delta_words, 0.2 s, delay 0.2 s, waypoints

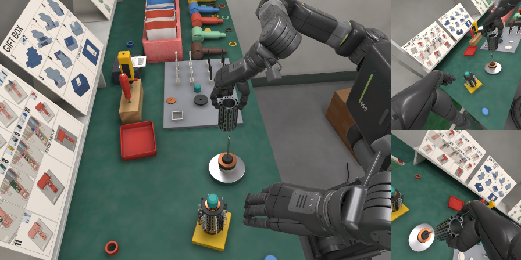R 70 563 601, 0 100 0, -100 0 8, 31, tips 15 15 125, 14 77 125, 6 45 62, -10 43 56, -22 42 51. L 144 507 250, 8 98 16, 89 0 -45, 96, tips 15 12 123, 21 -106 124, 4 -106 125, -13 -107 122, -28 -104 102. Base. Camera 840, -3 74 67, 100 3 0

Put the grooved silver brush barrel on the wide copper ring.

R right 4 down 48 near 24 ccw 3 close 15t501524495i503476495m500500500r500499500l501500500 L right 0 B500500500
